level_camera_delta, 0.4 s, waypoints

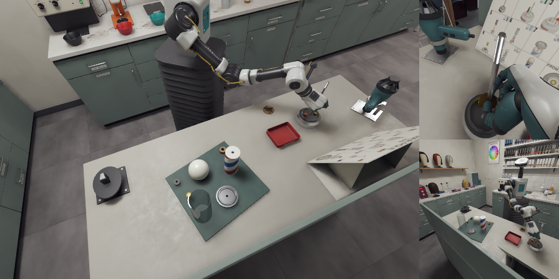R 494 721 690, 35 86 36, 72 0 -70, 5, tips 17 32 107, 18 59 109, 6 45 62, -10 42 56, -22 41 51. Base. Camera 841, -3 82 57, 100 4 0

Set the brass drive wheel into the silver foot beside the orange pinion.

R499550500500500500495t500508496i502491495m500500500r500500500l501499501 B500500500
